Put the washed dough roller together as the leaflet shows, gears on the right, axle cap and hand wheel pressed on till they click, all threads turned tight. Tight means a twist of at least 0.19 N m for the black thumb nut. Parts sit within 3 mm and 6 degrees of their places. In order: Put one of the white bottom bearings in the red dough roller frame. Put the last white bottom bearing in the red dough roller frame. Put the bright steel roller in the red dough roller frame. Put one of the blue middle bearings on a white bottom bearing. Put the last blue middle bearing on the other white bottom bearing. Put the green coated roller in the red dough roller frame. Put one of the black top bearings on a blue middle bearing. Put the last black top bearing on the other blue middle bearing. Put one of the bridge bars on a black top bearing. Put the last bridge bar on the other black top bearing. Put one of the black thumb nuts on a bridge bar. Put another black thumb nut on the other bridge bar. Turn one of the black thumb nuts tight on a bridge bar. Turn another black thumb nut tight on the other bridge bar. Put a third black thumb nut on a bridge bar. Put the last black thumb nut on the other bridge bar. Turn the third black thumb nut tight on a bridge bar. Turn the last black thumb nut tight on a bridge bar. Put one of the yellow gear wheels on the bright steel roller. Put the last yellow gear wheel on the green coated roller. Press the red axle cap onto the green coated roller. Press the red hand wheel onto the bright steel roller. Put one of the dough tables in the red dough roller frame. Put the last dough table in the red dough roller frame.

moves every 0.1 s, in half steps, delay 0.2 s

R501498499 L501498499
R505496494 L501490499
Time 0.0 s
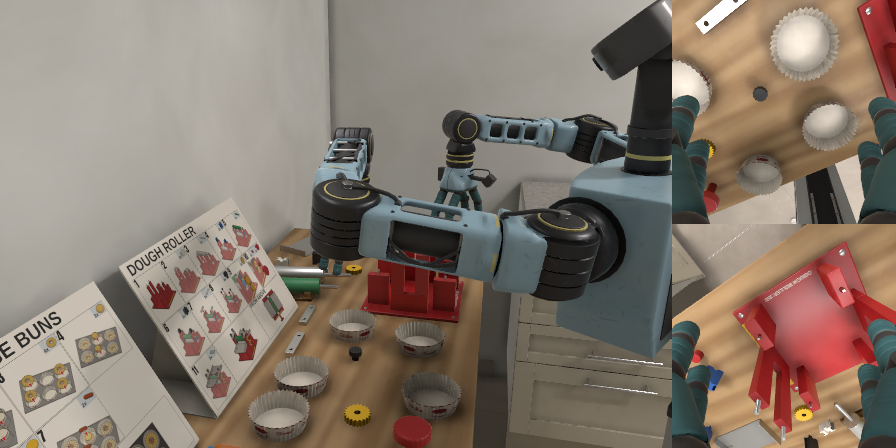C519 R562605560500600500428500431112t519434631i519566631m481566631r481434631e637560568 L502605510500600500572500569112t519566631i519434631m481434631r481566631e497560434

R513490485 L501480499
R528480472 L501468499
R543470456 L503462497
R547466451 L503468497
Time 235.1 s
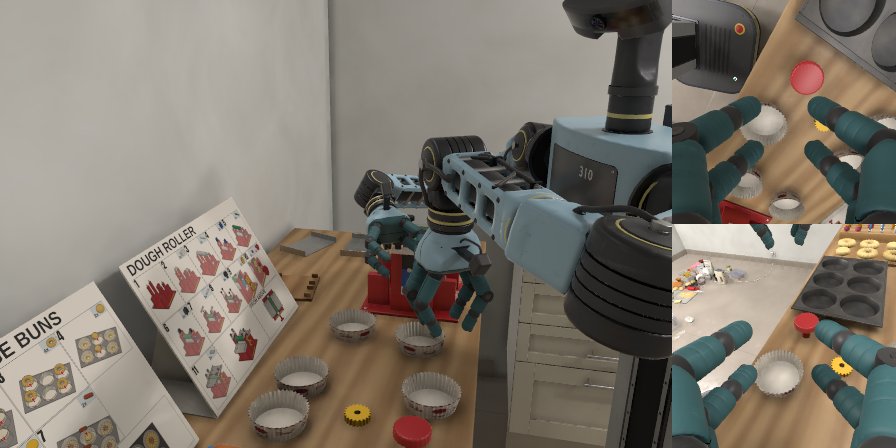C519 R519602481517547413402500480042t519471631i519529631m481529631r481471631e566592572 L533595423500600501404500472031t519524631i519477631m481477631r481524631e560550350

R432604378606442562500
R438598384602440555500
R447588395594442545500
R460568420575454536500
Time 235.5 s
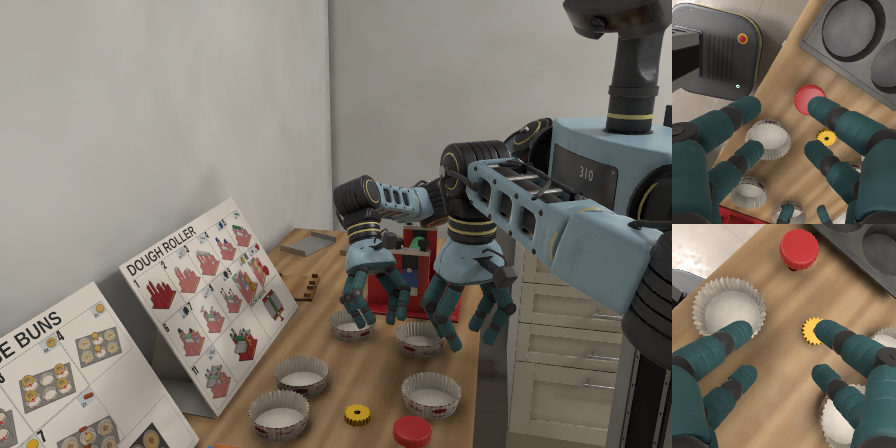C519 R509620464514589456416487448042t519471631i519529631m481529631r481471631e540590545 L536595417500600500404500472031t519524631i519477631m481477631r481524631e564550347

R473546443555466526500
R486526468532480518500
hold
hold
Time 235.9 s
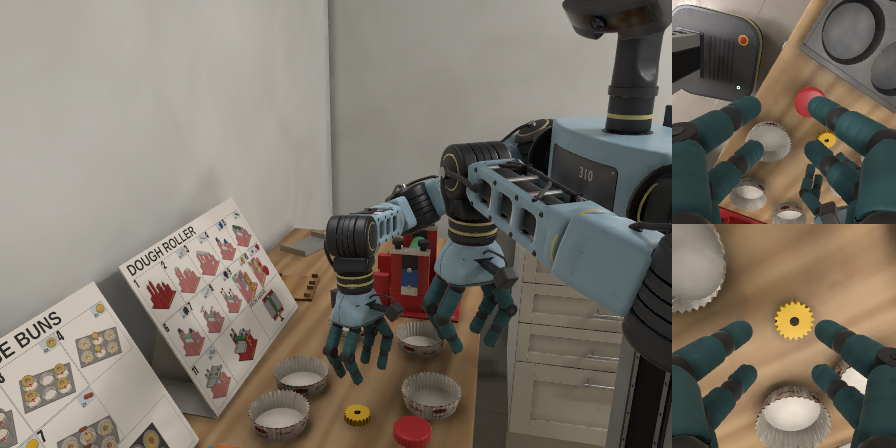C519 R502632452503600496433499426042t519471631i519529631m481529631r481471631e532585522 L536595417500600500404500472031t519524631i519477631m481477631r481524631e564550347

hold
hold
hold
hold
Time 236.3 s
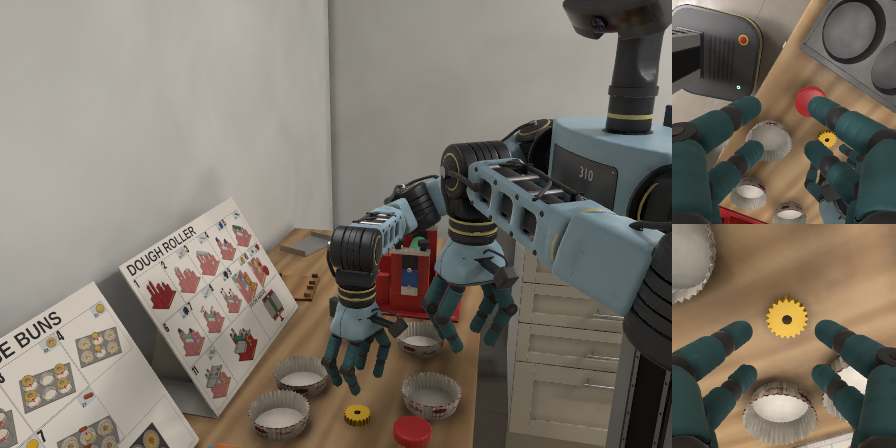C519 R501633451500600500435500424042t519471631i519529631m481529631r481471631e532584521 L536595417500600500404500472031t519524631i519477631m481477631r481524631e564550347

hold
R502500504 L500498503
hold
hold
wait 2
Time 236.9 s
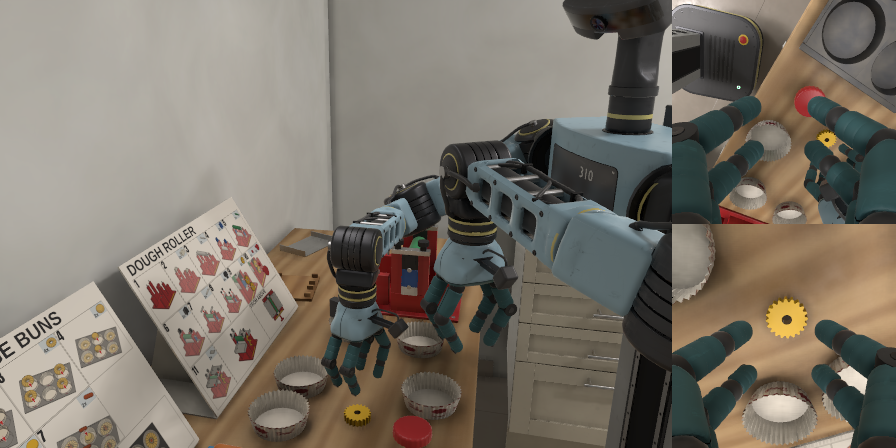C519 R501633451500600500435500424042t519471631i519529631m481529631r481471631e532584521 L536595417500600500404500472031t519524631i519477631m481477631r481524631e564550347

R501510501 L503500503
R501524501
R501546499
R500564497499502499500
R500570497
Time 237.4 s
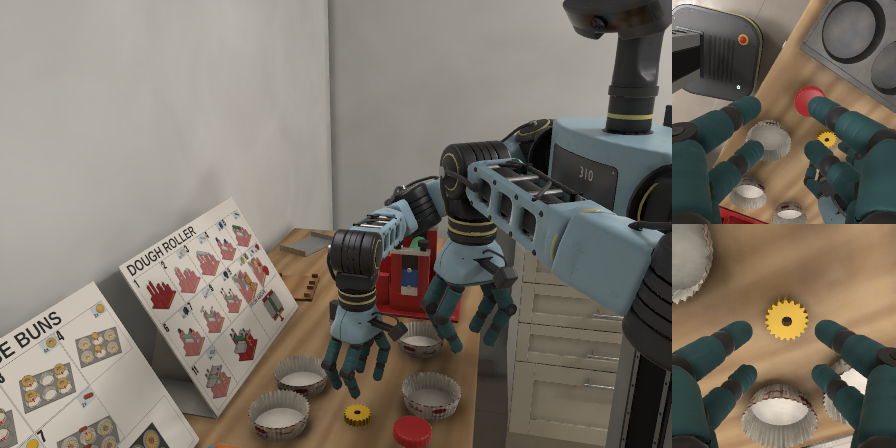C519 R501636451500600500435500424042t519471631i519529631m481529631r481471631e532585521 L536595417500600500404500472031t519524631i519477631m481477631r481524631e564550347

R500568500
R501556501
R503544503
R503528503
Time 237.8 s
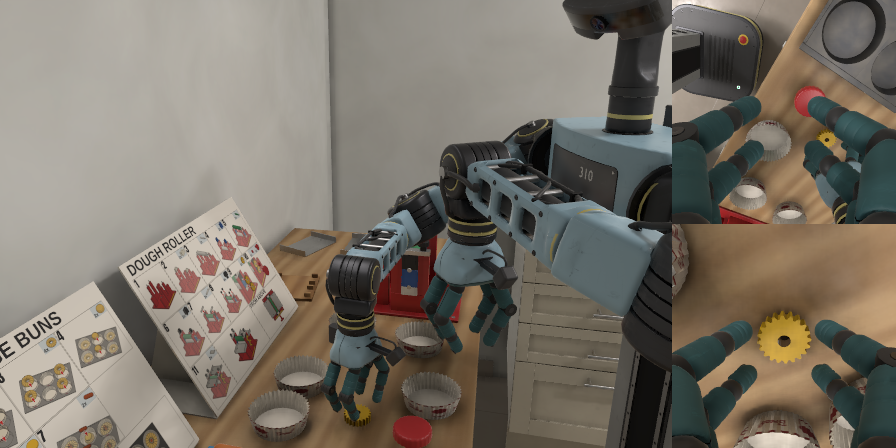C519 R501647450501600500434501425042t519471631i519529631m481529631r481471631e534589519 L536595417500600500404500472031t519524631i519477631m481477631r481524631e564550347

hold
hold
hold
R501502501t500505500i500495500m500495500r500505500 L503498494499490501500
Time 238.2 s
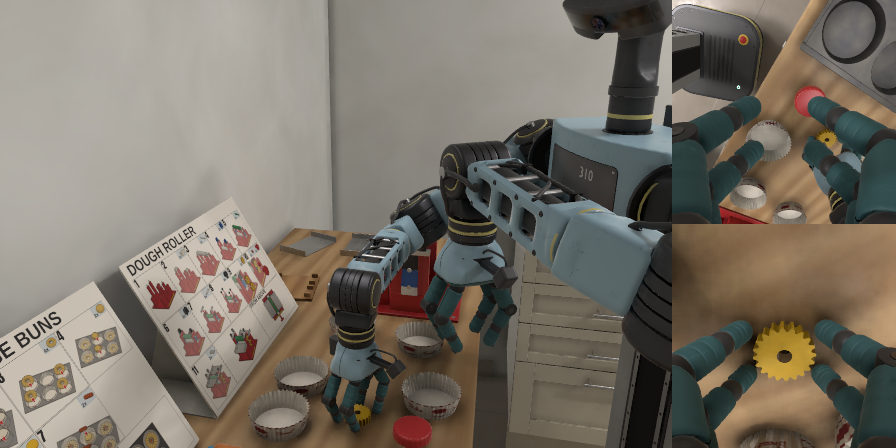C519 R501650450500600500434500425042t519471631i519529631m481529631r481471631e535590519 L536595417500600500404500472031t519524631i519477631m481477631r481524631e564550347

L504498484499474501500
Rt500505500i500495500m500495500r500505500 L504498466500448500500
Rt500505500i500494500m500495500r500505500 L505500450500422500500
Rt500504500i500494500m500495500r500505500 L506500437500404500500
Rt500504500i500494500m500495500r500505500 L507500433500400500500e567498469
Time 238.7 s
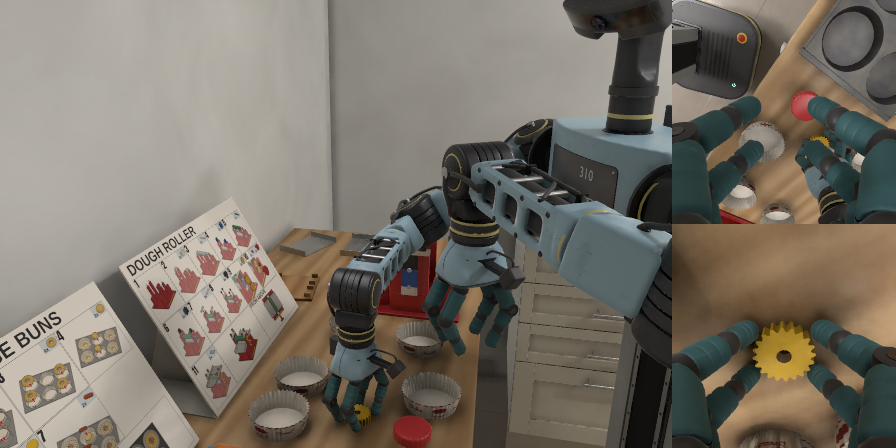C519 R501650450500600500434500425033t519476631i519525631m481525631r481474631e535590519 L536595414500600500410500457031t519524631i519477631m481477631r481524631e568551344

Rt500504500i500494500m500495500r500505500 L506498443500414500500
Rt500504500i500494500m500495500r500505500 L504498460500436500500
Rt500499500i500494500m500499500r500505500 L503498479499462499500
Rt500499500i500494500r500505500
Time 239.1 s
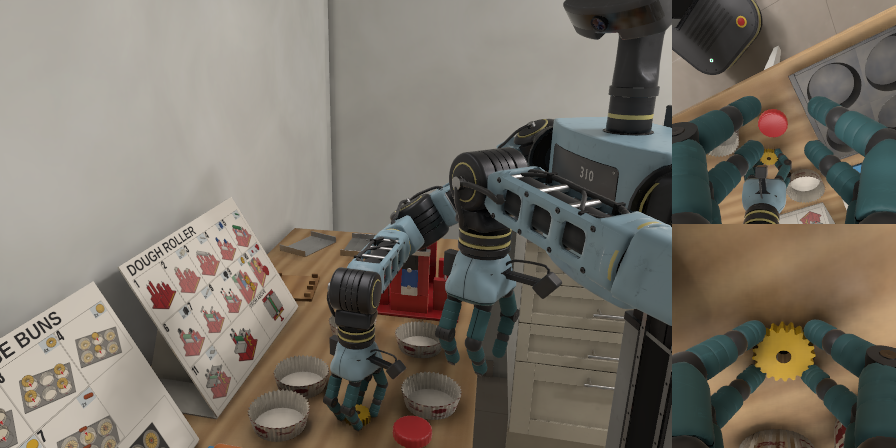C519 R501650450500600500434500425023t519481631i519520631m481520631r481479631e535590519 L537595404500600501442500419031t519524631i519477631m481477631r481524631e578551339

Rt500503499i500495498m500495498r500504498
Rt500506498i500492497m500492497r500507497
R500494503i500493497m500492498
R501478501t500504499r500507498
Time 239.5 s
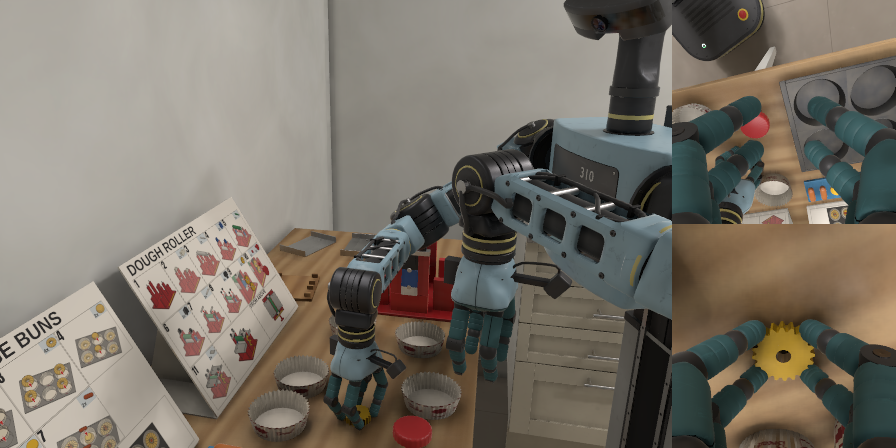C519 R501650450500600499434500425021t519481631i519518632m481519631r481481631e535590519 L537595402500600500452500412031t519524631i519477631m481477631r481524631e579551339

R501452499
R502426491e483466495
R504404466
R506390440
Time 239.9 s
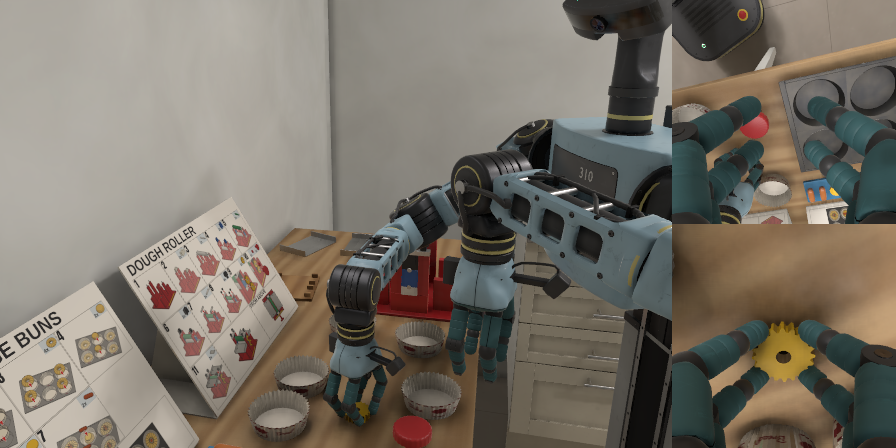C519 R501646450500600500434500425019t519482631i519517631m481518631r481481631e534589519 L537595402500600500452500412031t519524631i519477631m481477631r481524631e579551339

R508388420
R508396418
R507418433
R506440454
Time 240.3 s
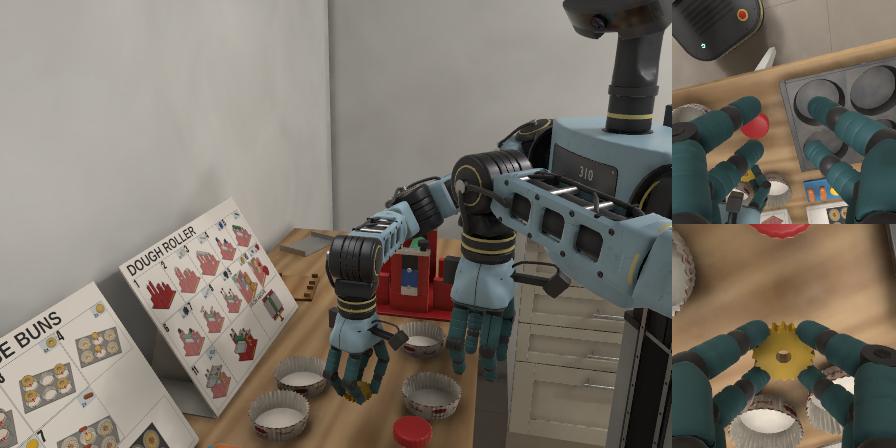C519 R501630441501600500434500425018t519482631i519516631m481518631r481482631e531580509 L537595402500600500452500412031t519524631i519477631m481477631r481524631e579551339

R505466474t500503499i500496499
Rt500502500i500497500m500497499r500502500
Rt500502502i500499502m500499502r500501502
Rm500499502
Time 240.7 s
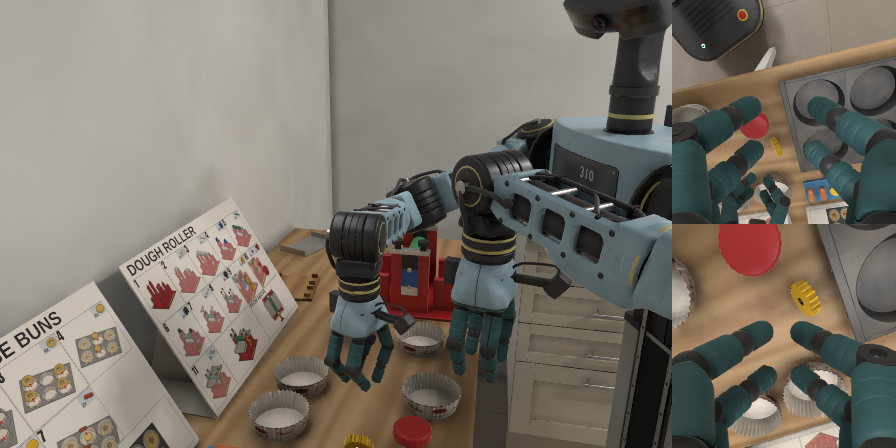C519 R502621433501600500434500425009t519486630i519511629m481512629r481487629e531576503 L537595402500600500452500412031t519524631i519477631m481477631r481524631e579551339

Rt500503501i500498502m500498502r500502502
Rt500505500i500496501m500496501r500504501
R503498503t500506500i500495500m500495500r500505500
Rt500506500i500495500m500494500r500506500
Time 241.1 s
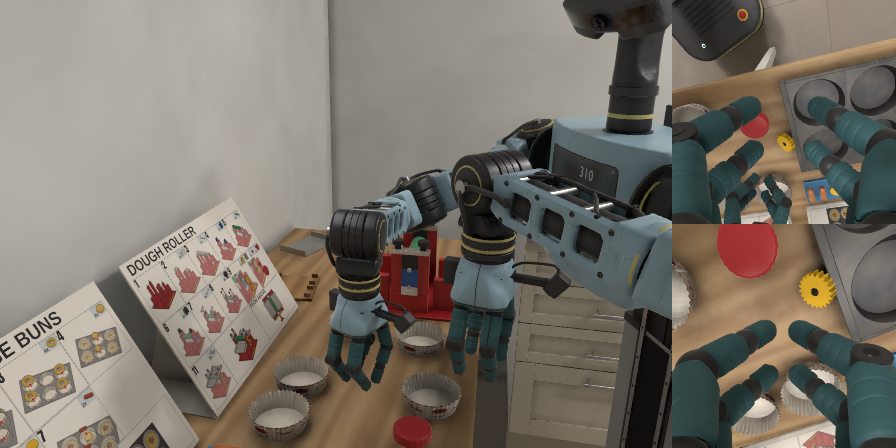C519 R502621433501600500434500425005t519489631i519510631m481510631r481489631e531576503 L537595402500600500452500412031t519524631i519477631m481477631r481524631e579551339

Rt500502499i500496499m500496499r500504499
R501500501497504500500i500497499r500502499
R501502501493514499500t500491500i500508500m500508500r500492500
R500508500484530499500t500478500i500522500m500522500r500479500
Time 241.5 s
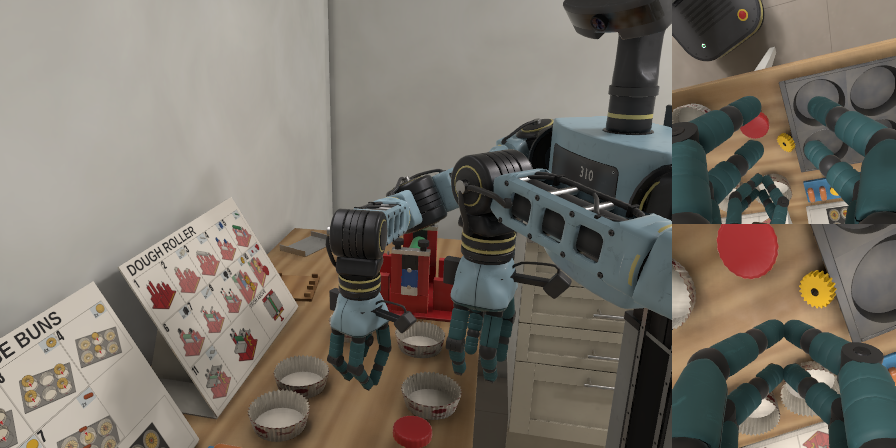C519 R502621433501600500434500425000t519493631i519507632m481506632r481493632e531576503 L537595402500600500452500412031t519524631i519477631m481477631r481524631e579551339

R500514497471554496500t500474500i500528500m500528500r500474500
R497522494459578495500
R497526492449598488500m500512499
R497530492440610483500
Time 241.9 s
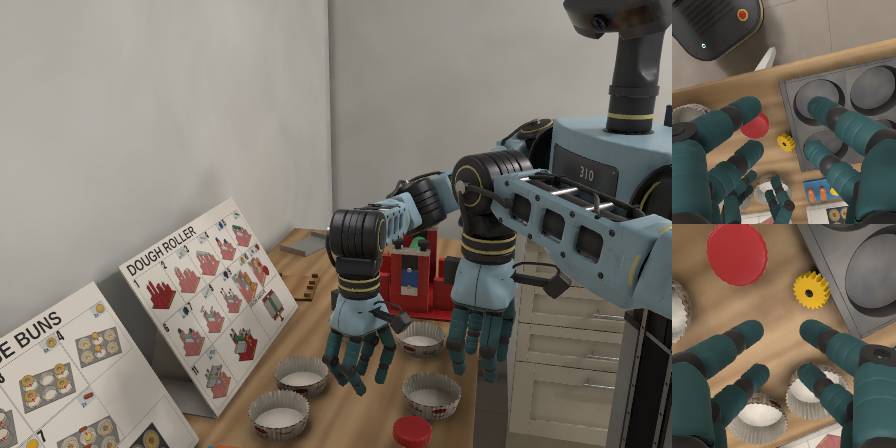C519 R501622432501600490422494438041t519470632i519527632m481527632r481473632e532581508 L537595402500600500452500412031t519524631i519477631m481477631r481524631e579551339

R497532492435616476500
R497532492432614470500
R497530492435606468500
R498528493440590467500e567576545
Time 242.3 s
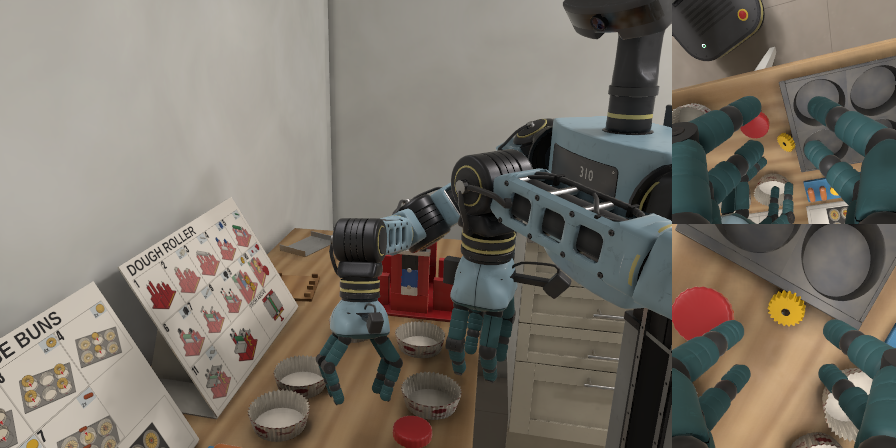C519 R500627429495592461400492494054t519465631i519535632m481535631r481466631e538595519 L537595402500600500452500412031t519524631i519477631m481477631r481524631e579551339

R500522494454568474500
R500514497468546482500
hold
hold
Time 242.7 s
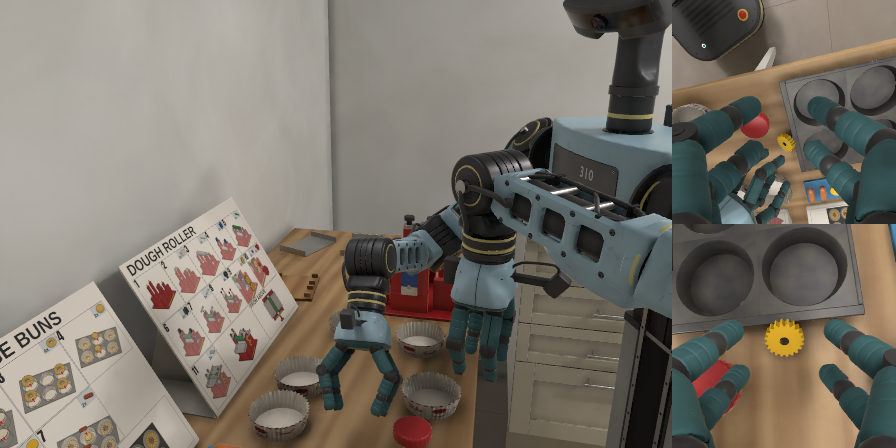C519 R500630427485578440409514540054t519465631i519535631m481535631r481465631e548606524 L537595402500600500452500412031t519524631i519477631m481477631r481524631e579551339

R503504503496504499500
hold
hold
hold
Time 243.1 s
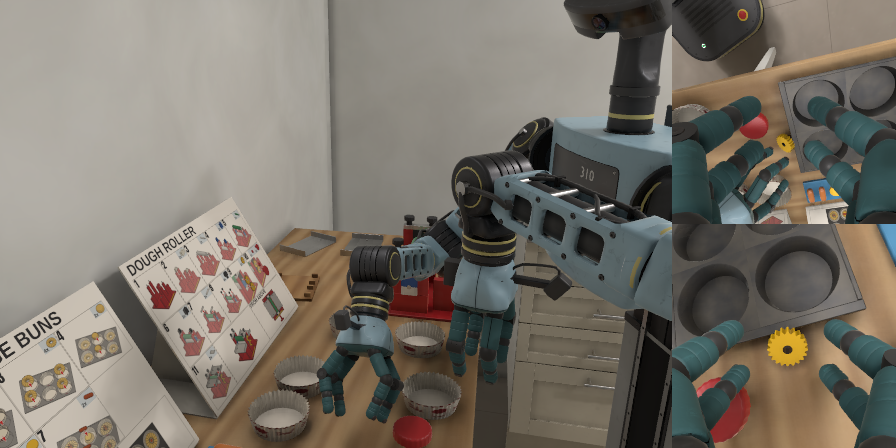C519 R500631427483575437413519546054t519465631i519535631m481535631r481465631e549607525 L537595402500600500452500412031t519524631i519477631m481477631r481524631e579551339

R500510497
R498522490
R498536482
R496544475
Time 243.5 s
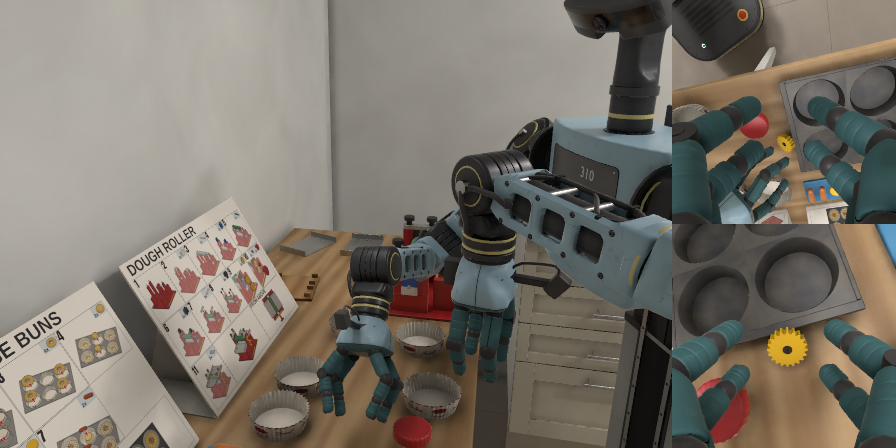C519 R499632427483575436413519546054t519465631i519535631m481535631r481465631e549607525 L537595402500600500452500412031t519524631i519477631m481477631r481524631e579551339

R495548473
R495546473
R496540478
R498532482500500500500
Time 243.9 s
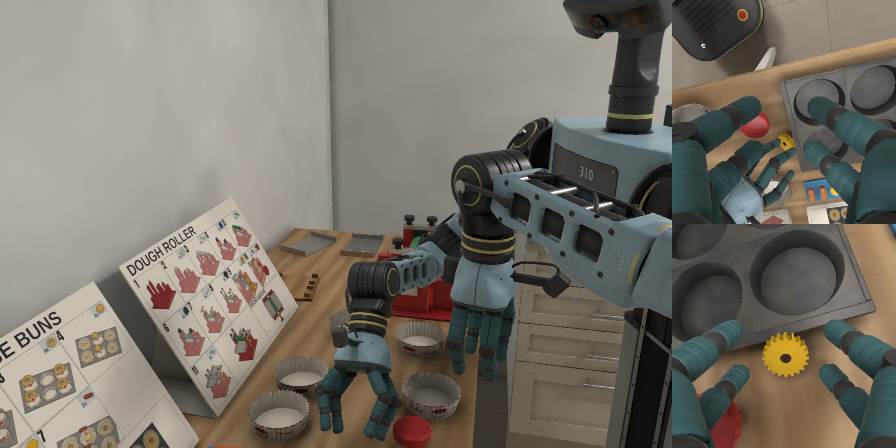C519 R498639423483575436413519546054t519465631i519535631m481535631r481465631e550608520 L537595402500600500452500412031t519524631i519477631m481477631r481524631e579551339

R498520490
hold
hold
R501500501
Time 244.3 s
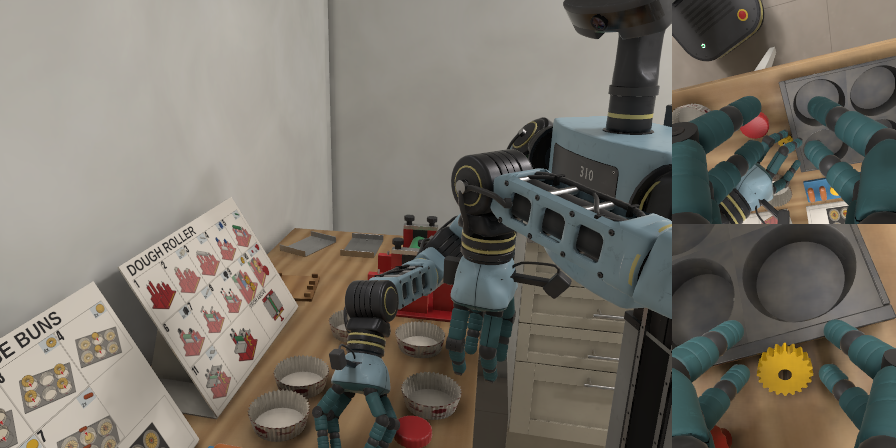C519 R498644420483575436413519546054t519465631i519535631m481535631r481465631e550608518 L537595402500600500452500412031t519524631i519477631m481477631r481524631e579551339

hold
hold
Rt500512500i500488500m500489500r500511500
R501500501t500503499i500495499m500495499r500505499
Rt500503500m500496500r500504500
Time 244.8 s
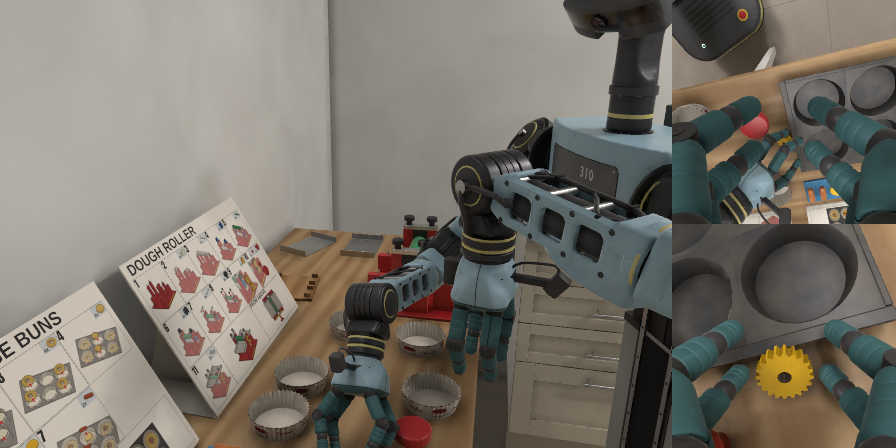C519 R497644419483575436413519546050t519467631i519533632m481533631r481467632e550608517 L537595402500600500452500412031t519524631i519477631m481477631r481524631e579551339

Rt500505500i500494500m500495500r500505500
Rt500505500i500495500r500505500
R501498501t500505500m500495500
Rt500501499i500498499m500496499r500504499
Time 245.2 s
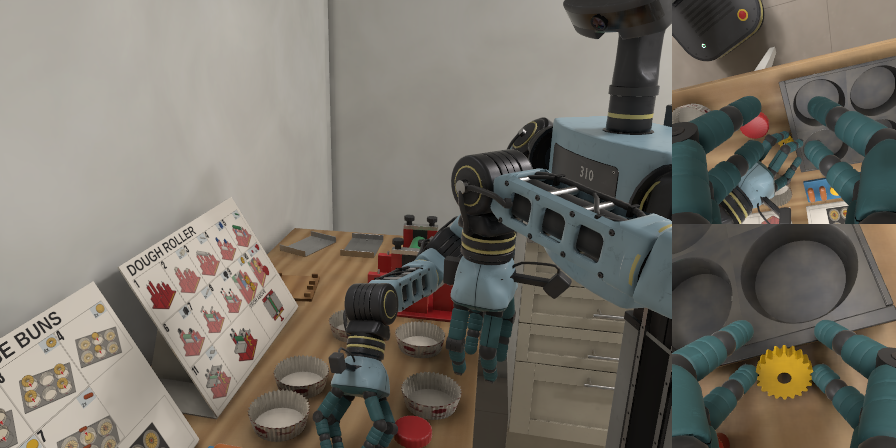C519 R497644419483575436413519546036t519474631i519526631m481527631r481473631e550608517 L537595402500600500452500412031t519524631i519477631m481477631r481524631e579551339

Rt500504499i500493498m500491498r500509498
Rt500506498i500489497m500486496r500514496
hold
Rm500487496
R501496501t500496502i500507502m500498500r500502500
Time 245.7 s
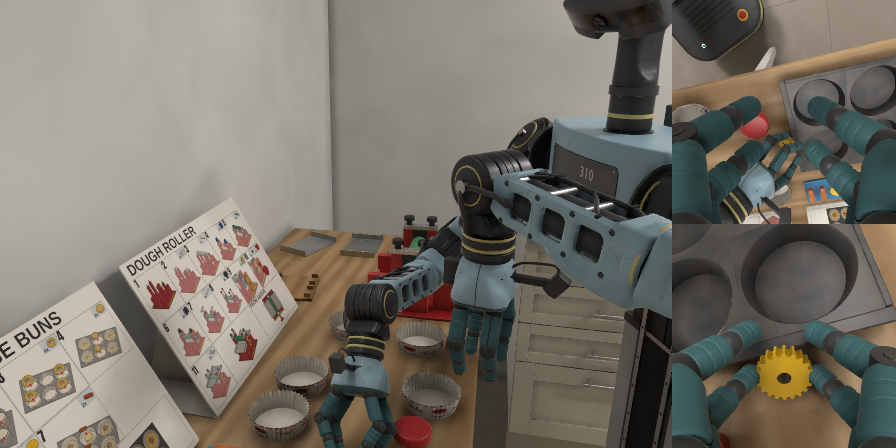C519 R497644419483575436413519546022t519480629i519518629m481526631r481475631e550608517 L537595402500600500452500412031t519524631i519477631m481477631r481524631e579551339

R503486506i500509503m500497500
R505470513r500503500
R510448531m500495500r500504500
R511434550508496500500r500505499
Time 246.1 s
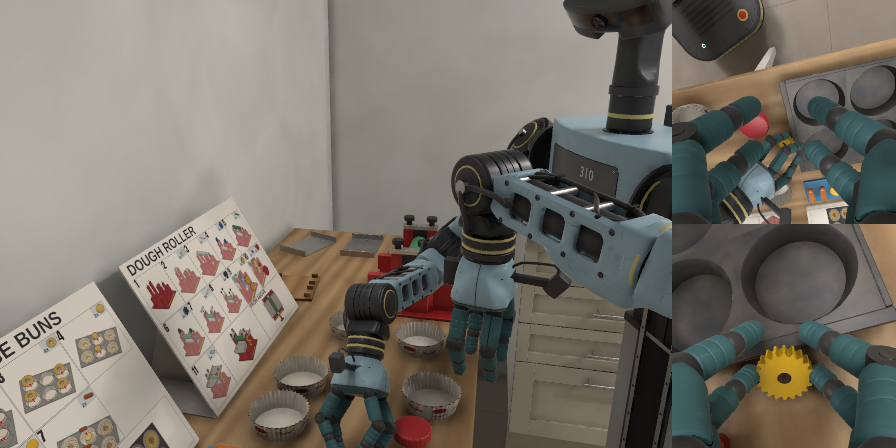C519 R498643419483575436413519546028t519478631i519521630m481527631r481474631e550608518 L537595402500600500452500412031t519524631i519477631m481477631r481524631e579551339

R507448572535488494500m500494499
R502476586567478488500r500506499
R494506589593472485500m500493499r500506499
R491524584603470483500r500507499
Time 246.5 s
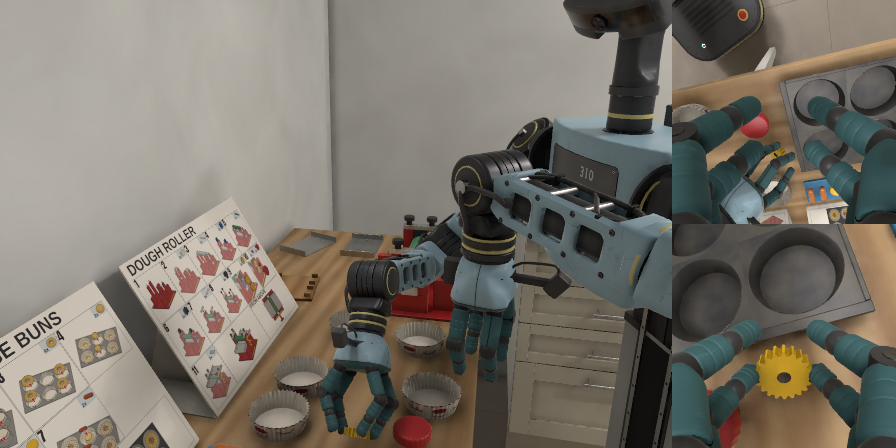C519 R499635427485581443412516545030t519477631i519523631m481526632r481474632e546605522 L537595402500600500452500412031t519524631i519477631m481477631r481524631e579551339

R490524570589476486500
R492518553567482488500m500492498r500508498
R497508533541488494500
R499502518522494496500r500509498
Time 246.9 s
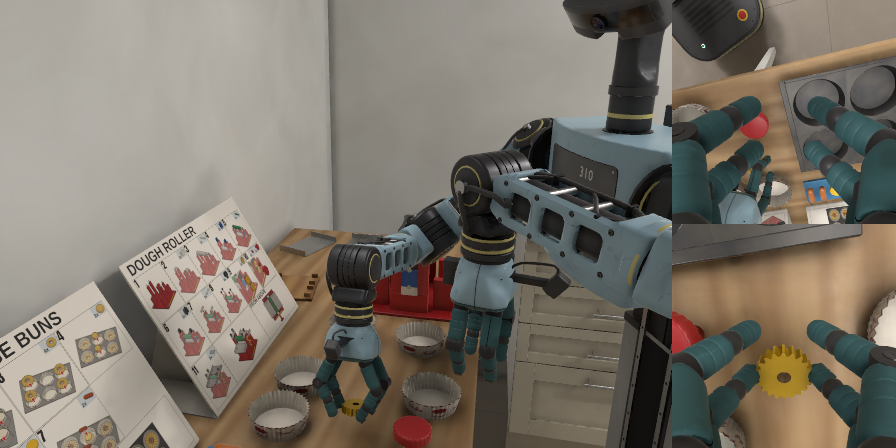C519 R498639440498599486407503536031t519477631i519523631m481526632r481474632e538594512 L537595402500600500452500412031t519524631i519477631m481477631r481524631e579551339

R502500510m500491497
hold
Rm500490497r500510498
Rr500510497
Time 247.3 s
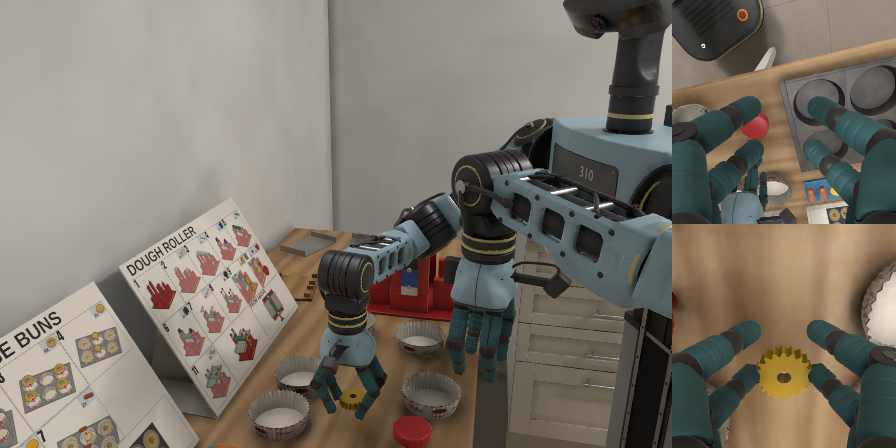C519 R497640443501600499405501533031t519477631i519523631m481526632r481474632e537591509 L537595402500600500452500412031t519524631i519477631m481477631r481524631e579551339

R501500501r500511497
R501510501m500490497
R501524501m500489497r500511497e500500500
R500540503r500512497
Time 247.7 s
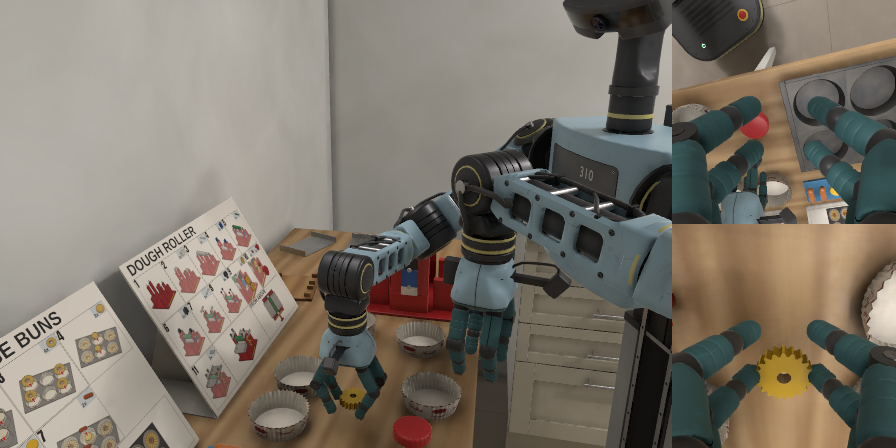C519 R497641443501600500405501533031t519477631i519523631m481526631r481474631e537591509 L537595402500600500452500412031t519524631i519477631m481477631r481524631e579551339

R500548503m500488497
R500544503
R501532501r500513497
R501518501m500487497
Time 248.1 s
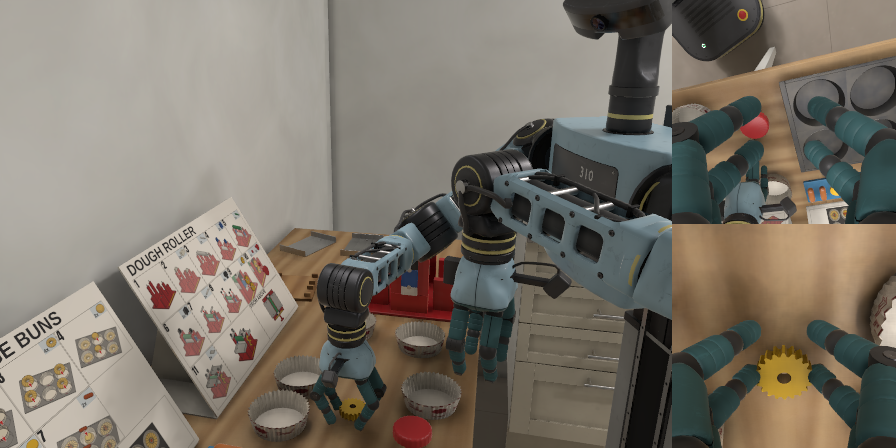C519 R497647443501600500406501533031t519477631i519523631m481525631r481474631e537592508 L537595402500600500452500412031t519524631i519477631m481477631r481524631e579551339

Rr500514496
hold
R503500503m500486497
Rr500514496
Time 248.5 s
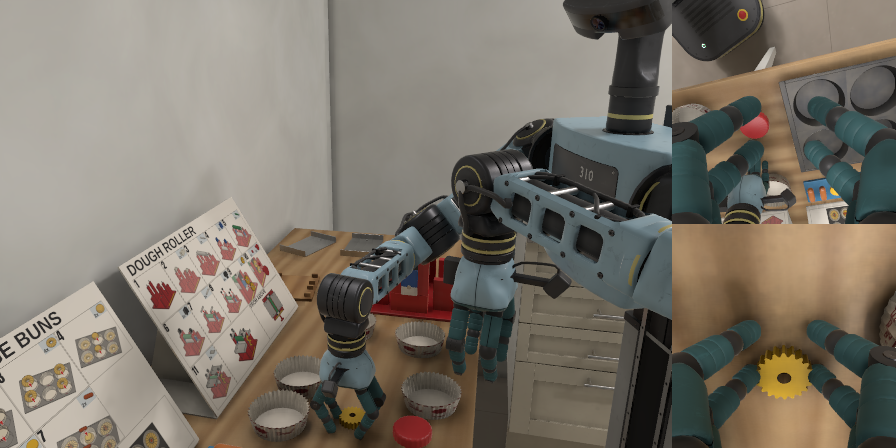C519 R497650443501600500405501533031t519477631i519523631m481526631r481475631e538593508 L537595402500600500452500412031t519524631i519477631m481477631r481524631e579551339

Rm500485496
Rr500515496
hold
Rm500484496
R500498503r500516496
Rm500483495
Rr500516495
Rr500517495
R503498503m500483495
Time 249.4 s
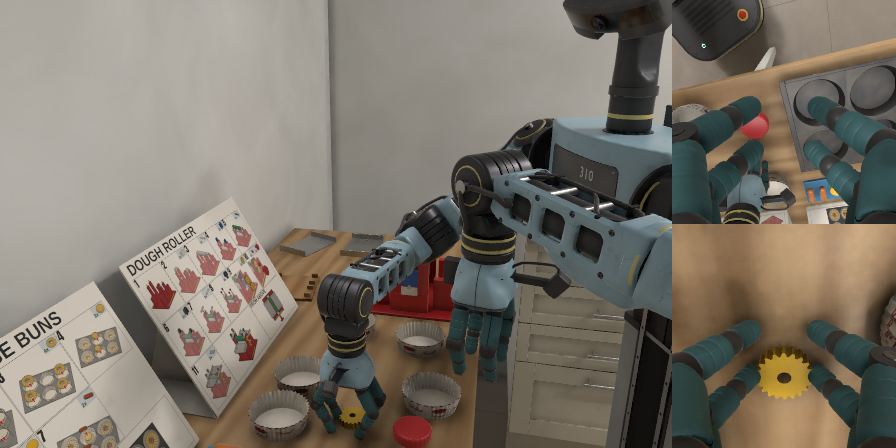C519 R497650443501600500405501533031t519477631i519523631m481525631r481475631e538593508 L537595402500600500452500412031t519524631i519477631m481477631r481524631e579551339

Rm500482495
hold
Rt500488500i500512500m500494497r500505497
R501500501t500487500i500513500m500497497r500502497
Rt500489500m500500498r500500498
Rm500501499r500499499
Rm500503500r500498500
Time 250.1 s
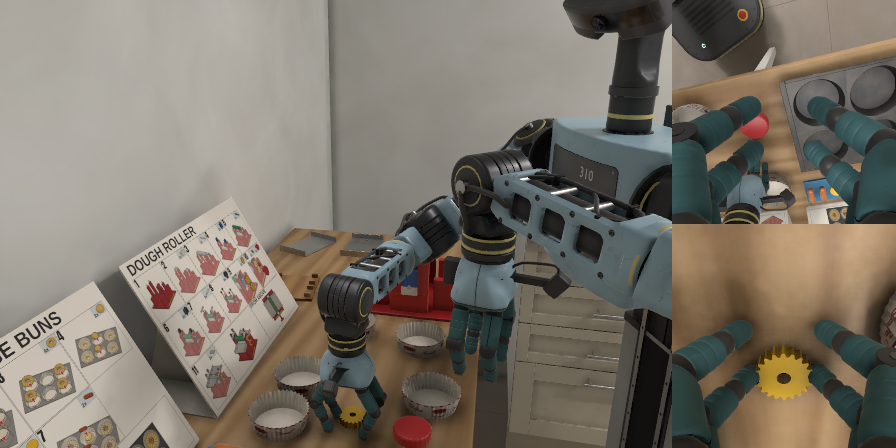C519 R497650444501600500405501533051t519466631i519533631m481526630r481473630e538593508 L537595402500600500452500412031t519524631i519477631m481477631r481524631e579551339

Rm500504500r500496500
Rm500507501r500494501
Rm500507501r500493501
R503494503m500506501r500494501
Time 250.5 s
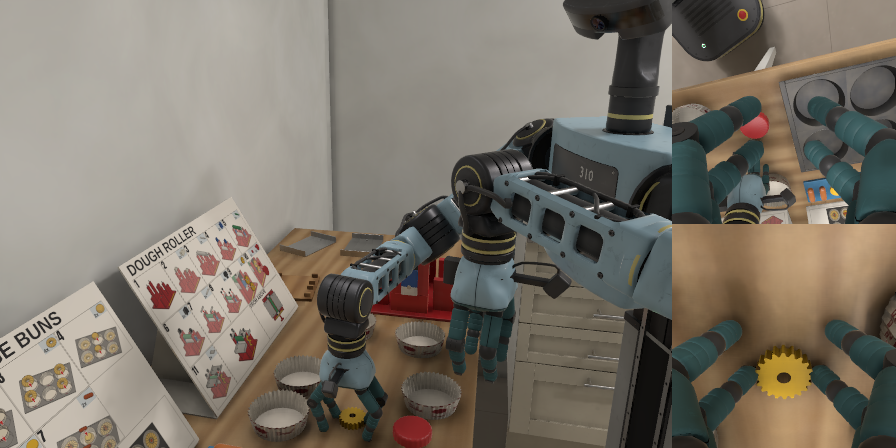C519 R497650443501600500405501533056t519463631i519536631m481529630r481471630e538593508 L537595402500600500452500412031t519524631i519477631m481477631r481524631e579551339

R503482503
R502466504
R500452503
R502442504500496500500
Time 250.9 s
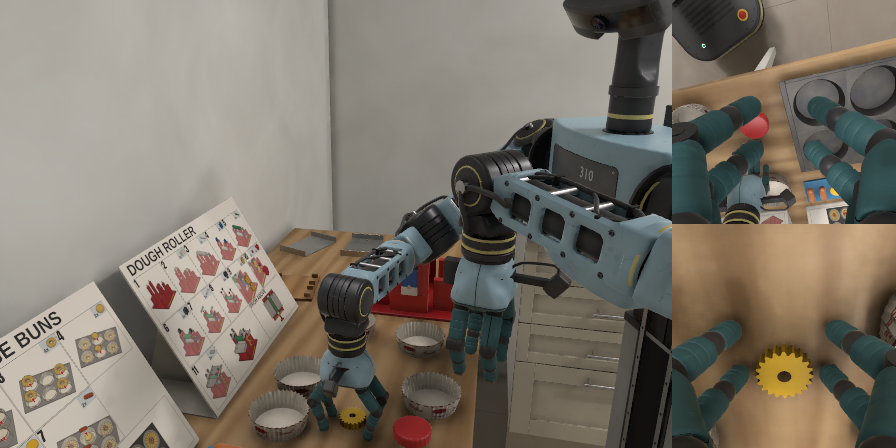C519 R497649444501600500406501533057t519463631i519536631m481536631r481464631e538593509 L537595402500600500452500412031t519524631i519477631m481477631r481524631e579551339

R503438506500490500500
R506438514500476500500
R509446522500458500500
R513456528501450501500
